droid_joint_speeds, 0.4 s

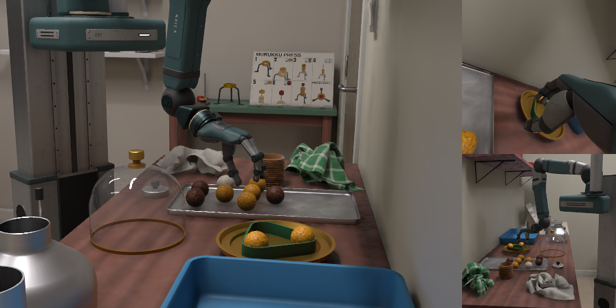R joints -6 72 117 -68 8, 556 75 112, 37 12 -92, 93 -1 37, 50, tips 15 14 125, 21 79 126, 4 79 125. Torso joints 953. Camera 1352 -769 419, -69 69 -22, 70 71 1

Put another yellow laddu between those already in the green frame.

[-0.37, 0.21, 0.17, -0.49, -0.27, 0.48, 0.000, 0.000, 0.000, 0.000, 0.000, 0.000, 0.000, 0.000, 0.000, 0.000]
